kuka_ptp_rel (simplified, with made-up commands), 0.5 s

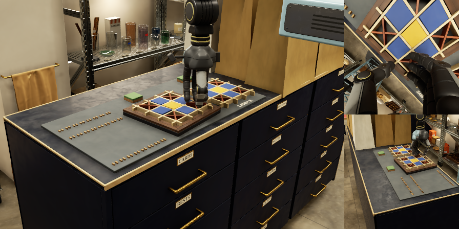R joints 1 55 2 126 27 2 18, 517 28 80, -5 5 -100, 72 -69 -7, 35, tips 0 -30 176, 30 28 178, 0 28 178, -30 28 178. Torso joints 826. Base. Camera -177 997 574, 58 -70 -42, -76 -64 2

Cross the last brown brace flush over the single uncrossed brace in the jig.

PTP_REL {A1 0.43, A2 1.51, A3 0.40, A4 -0.73, A5 -0.12, A6 -0.83, A7 -0.13}
GRIP(35.0)
